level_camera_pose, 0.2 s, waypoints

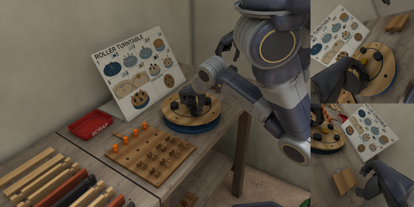R 288 480 1098, 0 100 0, -99 0 17, 42, tips 15 18 124, 24 75 125, 6 75 125, -10 40 66, -22 39 60. L 99 537 793, 0 100 0, 42 0 -91, 22, tips 15 -29 124, 26 -64 125, 6 -67 125, -10 -43 56, -22 -41 51. Base. Camera 1413, -5 53 85, 100 9 0
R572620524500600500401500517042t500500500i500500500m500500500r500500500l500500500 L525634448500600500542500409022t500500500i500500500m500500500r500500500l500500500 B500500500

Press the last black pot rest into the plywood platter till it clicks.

Rt499500500i500499500 L525634448500600500543500410008t505461480i495522491m499523489l501501501
